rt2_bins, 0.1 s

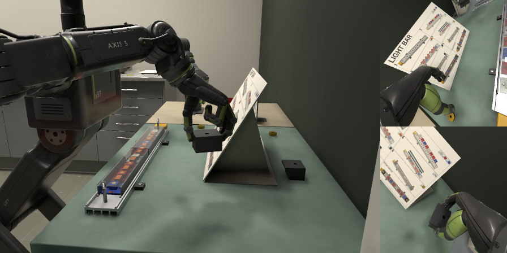R 436 -222 166, 0 0 -100, 94 34 0, 53, tips 15 12 124, 24 80 125, 6 80 125, -10 43 56, -22 42 51. L 333 294 143, 0 0 -100, -76 65 0, 71, tips 14 -4 124, 24 -90 125, 6 -90 126, -10 -40 66, -21 -39 59. Base. Camera 500 -861 368, -15 95 -28, 99 16 0

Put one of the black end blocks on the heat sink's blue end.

0 127 128 129 128 128 128 155 128 128 128 128 128 128 128 128 128 128 128 128 128 128 128 127 128 128 128 128 128 67 128 128 128 128 128 128 128 128 128 128 128 128 128 128 128 113 133 119
